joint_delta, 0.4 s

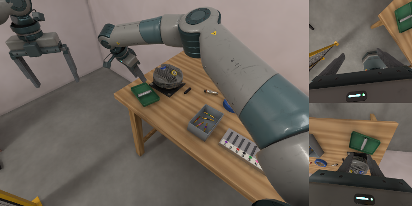R joints 99 3 -113 60 -92 89 -63, 770 -98 152, 16 -41 -90, 89 46 -5, 55. L joints 99 36 -86 88 97 -99 52, 664 228 269, 0 0 -100, 0 -100 0, 128. Torso joints 696. Camera 136 -18 622, 67 -17 -72, -24 -97 0

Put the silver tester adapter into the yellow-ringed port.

R434428469382470493577495 L500500500501500500501500
